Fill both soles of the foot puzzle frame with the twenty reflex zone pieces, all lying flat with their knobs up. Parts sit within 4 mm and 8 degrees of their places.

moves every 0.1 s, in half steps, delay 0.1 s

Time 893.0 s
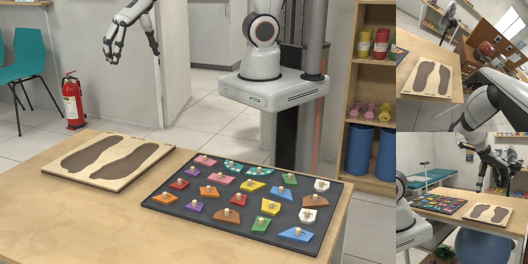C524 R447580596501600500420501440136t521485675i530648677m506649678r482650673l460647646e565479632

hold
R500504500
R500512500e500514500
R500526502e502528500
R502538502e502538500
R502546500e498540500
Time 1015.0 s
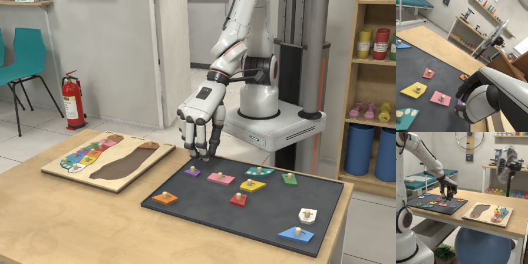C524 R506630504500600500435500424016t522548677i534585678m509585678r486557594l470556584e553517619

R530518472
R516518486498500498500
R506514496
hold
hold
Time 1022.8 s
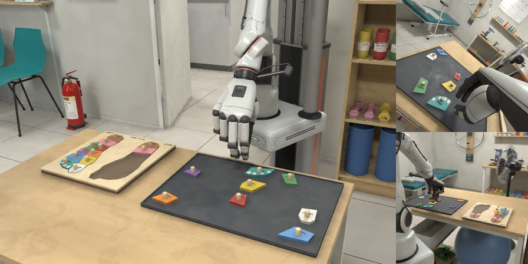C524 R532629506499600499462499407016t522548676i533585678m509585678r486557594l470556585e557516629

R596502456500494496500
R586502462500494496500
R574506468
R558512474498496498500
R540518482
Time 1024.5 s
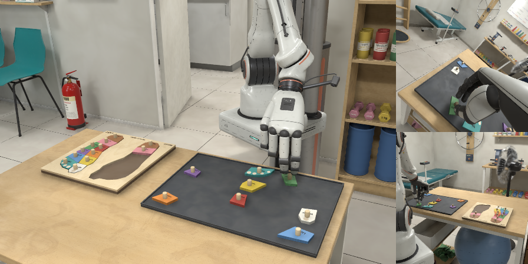C524 R559634493500600500467500406017t522548676i533585678m509585678r486557594l470556585e558518615

R500512502
R500524502t500502500i500498500m500497500
R500524502t500504500i500496500m500495500
R500516502i500496500m500495500
R500508502t500504500i500496500m500495500
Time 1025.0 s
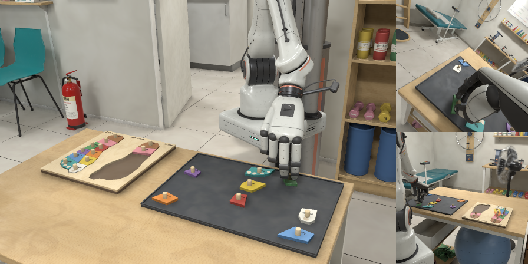C524 R560639493500600500467500406011t522550676i533583678m509582678r486557594l470556585e559518613

Rt500503500i500496500m500495500
Rt500503500i500495500m500495500
Rt499504500i500495500m500495500
R498488502t500501500i500499500m500499500
R496476502t500503499m499499499r500501497l500500498
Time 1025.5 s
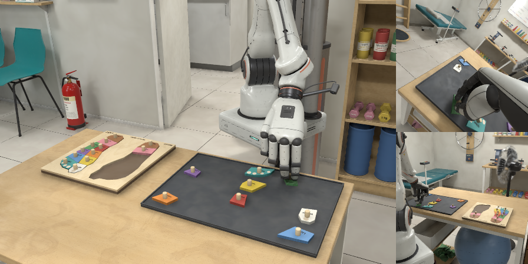C524 R560639493500600500467500406002t522553677i534577679m509576679r486557594l470556585e559518612

R484462506500502500500r500500496l501500496
R468454512500504500500t500505499i499497499m500496499r500500496
R444460522500506500500i499496499r500501497l501501497
R420474528500508500500
R406488534500508500500
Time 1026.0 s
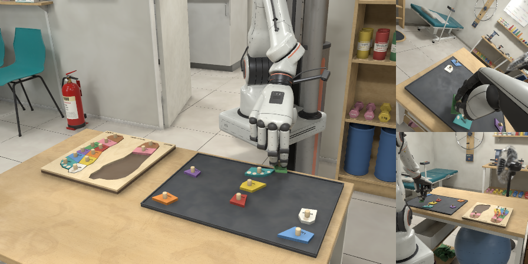C524 R550630496500600500463500407001t522554677i534578678m509574679r486558589l470557581e557517619

R400496536500508500500
R398498536500508502500
R396498536500508502500
R396498538502510502500
R396498538502510502500
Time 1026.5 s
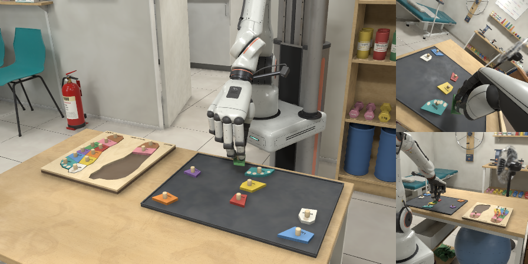C524 R523629506501600499457500410001t522554677i534577678m509574679r486558588l470557580e556516626

R396498538500510502500
R398498538500508502500
R396500540502508502500
R396500538502510504500
R396498538500510504500
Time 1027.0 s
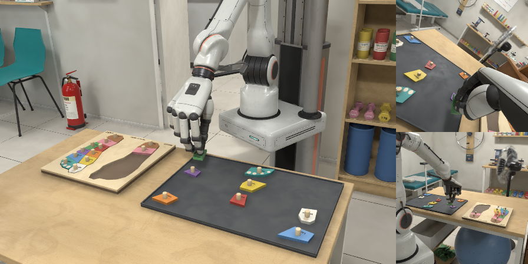C524 R495629516501600500449500414001t522554677i534577678m509574679r486558588l470557580e554516626

R398498538500508502500
R398500538500508502500
R398500536500510502500
R408502534502510502500
R418508532502508504500
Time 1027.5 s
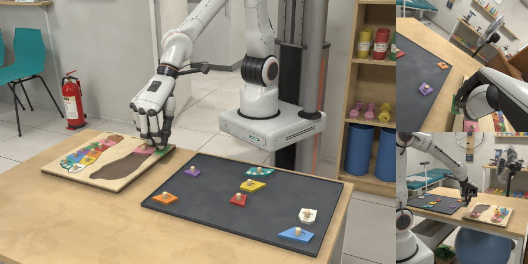C524 R468629525501600499442500418001t522554677i534577678m509574679r486558588l470557580e548517621

R436518526500508504500
R454524518
R474526510
R490522506
R498512504500502502500
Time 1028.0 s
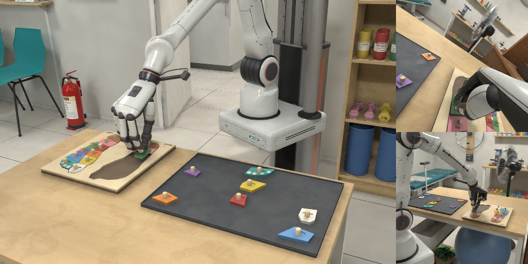C524 R454635530500600500439500421001t522554677i534577678m509574679r486558588l470557580e540519617

hold
hold
hold
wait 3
R504498502
hold
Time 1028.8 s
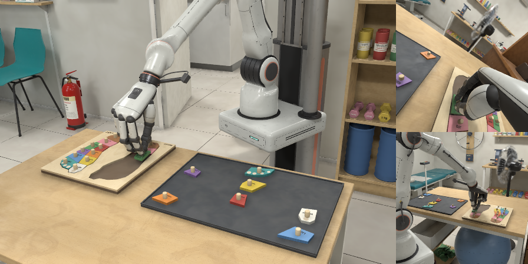C524 R454636530499600500438499421001t522554677i534577678m509574679r486558588l470557580e539519616

hold
hold
R500500500502500504500
R500502500502502508500
R500506500
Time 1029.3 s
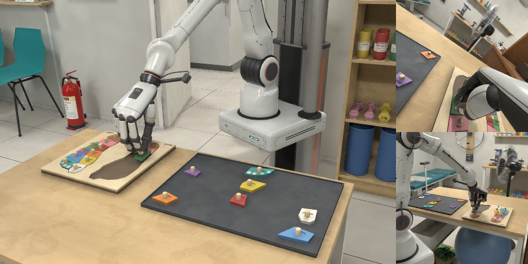C524 R454636530498600500438499421001t522554677i534577678m509574679r486558588l470557580e540519616

R500512500t500503499i500498499m500499499r500500499l500500499
R502512502t500501500i500499500m500499500
R506506502500502502500t500499500i500501500m500501500r500500501l500500501
R504500502t500499500i500501500m500501500r500500501l500500501
Rt500498500i500502500m500502500
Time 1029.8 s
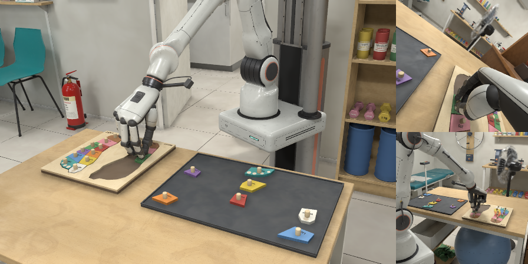C524 R455639530496600501437498422002t522553677i534578679m509575679r486558588l470557580e540519616

Rt500497500i500503500m500503500
Rt500495500i500506500m500508500r500500501
Rt500495500i499504500m500510500r500500503l501499502
Rt500498500m500505500l500500502
R502488502r500500503l500500502
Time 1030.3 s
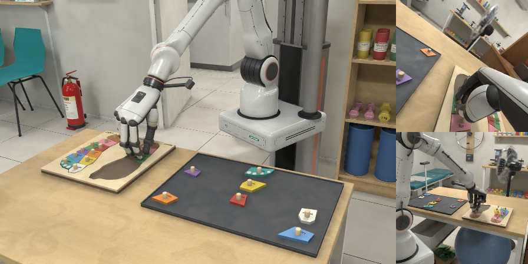C524 R455639530495600501437498422014t521548677i534584679m509583678r486558590l469557581e540519616

R502478502t500499499i500501499m500500499l500499502
R510466494t500500499r500499502l501499501
R524460482500498498500l501499501
R544464462500496498500
R564476446500496498500
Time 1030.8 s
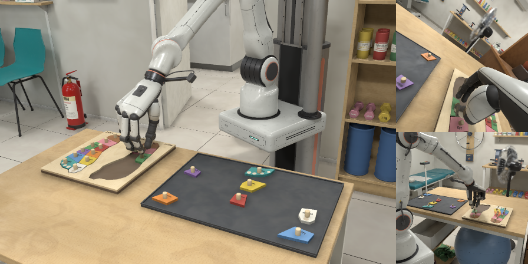C524 R457632528495600501437498422016t521548676i533585678m509585678r486557594l470556584e543518618

R576488434500496498500
R582494430500496498500
R582500430500494498500
R584500430498494498500
R584498430498496496500
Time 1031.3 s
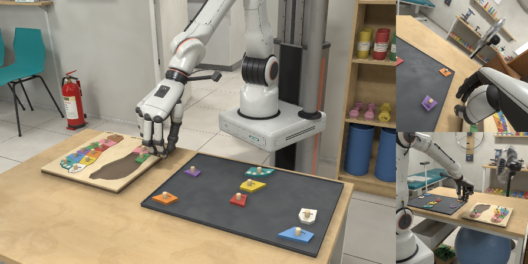C524 R477629511496600501441499419016t521548676i533585678m509585678r486557594l470555584e547518615

R582498432498496496500
R584500430498494498500
R584498430498494498500
R584498430498494496500
R582498432
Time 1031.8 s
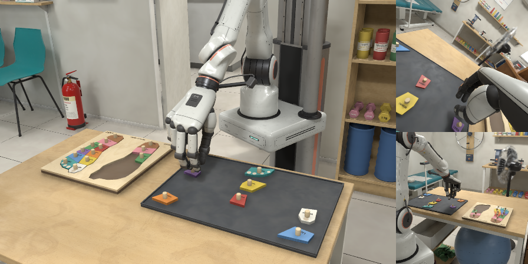C524 R500629491497600501444499417016t521548676i533585678m509585678r486557594l470555584e548520608

R576500436498496498500
R568502444498494498500
R556508456
R544514464498496498500
R528518478
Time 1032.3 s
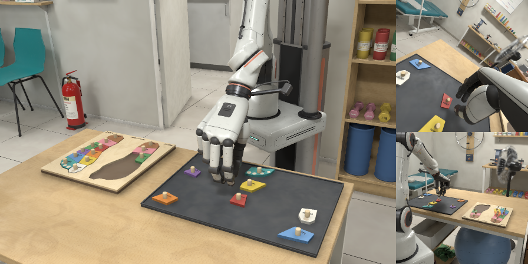C524 R519631474499600501447500415016t521548676i533585678m509585678r486557594l470555584e551523597

R514518490
R504510498
R500504500498500498500
R500498502
hold
